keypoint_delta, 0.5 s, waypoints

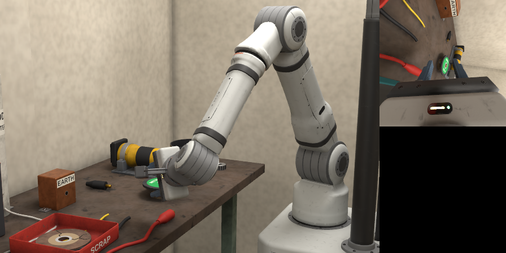R -84 374 1201, -44 41 80, -20 -91 36, 50. Camera 1313, 0 20 98, 100 0 0

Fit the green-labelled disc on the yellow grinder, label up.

R558551590492463527505454506
